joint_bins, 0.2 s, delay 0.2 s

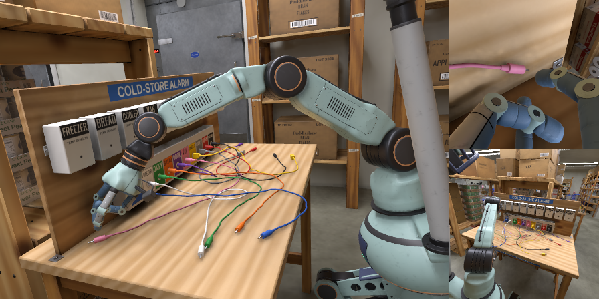R joints -32 38 62 7 36 -23, 626 431 48, 39 43 -81, 54 61 58, 33, tips 0 28 102, 20 11 146, -20 11 147. Torso joints 81. Base. Camera 103 909 371, 37 -89 -26, -93 -36 -8

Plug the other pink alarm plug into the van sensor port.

129 130 131 130 124 125 59 128 128 128 128 128 128 128 128 128 128 128 128 128
